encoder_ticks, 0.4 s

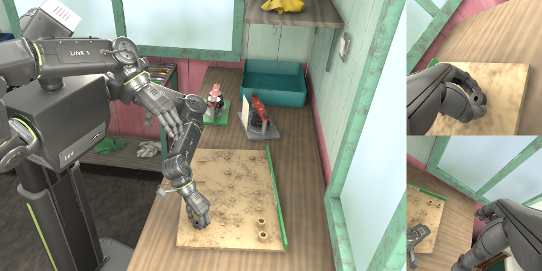R joints 153 17 -113 109 110 -69 83, 424 7 416, 0 0 -100, 100 0 0, 81, tips 13 -10 103, 18 89 104, 3 90 105, -11 90 102, -24 88 86. L joints 60 37 -86 113 27 -71 71, 486 65 27, 0 0 -100, -98 21 0, 21, tips 13 -23 104, 20 -57 105, 5 -56 104, -8 -33 49, -18 -34 44. Torso joints 751. Base. Camera 836 -567 883, -38 73 -57, 89 46 0
3786,2244,759,3287,3297,1263,2990,81,13,-10,103,18,89,104,3,90,105,-11,90,102,-24,88,86,2727,2471,1064,3330,2360,1243,2856,21,13,-23,104,20,-57,105,5,-56,104,-8,-33,49,-18,-34,44,751,0,0,2048

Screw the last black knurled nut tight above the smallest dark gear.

3787,2244,759,3287,3298,1263,2990,81,13,-10,103,18,89,104,3,90,105,-11,90,102,-24,88,86,2749,2489,1082,3370,2388,1211,2850,7,14,-34,101,19,-50,104,5,-51,103,-8,-34,48,-18,-35,43,751,0,0,2048
